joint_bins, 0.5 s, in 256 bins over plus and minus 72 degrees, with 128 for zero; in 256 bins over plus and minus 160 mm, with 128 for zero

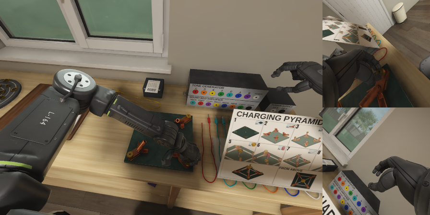R joints 86 92 -81 126 64 -19 30, 510 -290 371, 58 27 -76, 69 32 65, 28, tips 13 19 105, 20 59 105, 5 60 105, -8 34 55, -18 33 50. L joints 86 17 -123 107 64 -22 15, 363 -71 52, 0 -1 -100, -1 100 -1, 12, tips 11 -27 102, 20 -50 105, 5 -53 104, -8 -35 51, -18 -33 47. Torso joints 741. Base. Head 8 48. Camera 129 9 629, 66 9 -74, 14 -99 0

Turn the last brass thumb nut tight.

128 128 128 128 128 128 128 89 128 128 128 128 128 128 128 128 128 128 128 128 128 128 128 128 128 128 128 128 128 128 120 128 145 131 129 114 130 128 118 130 128 128 131 128 128 129 128 128 128 128 128 128
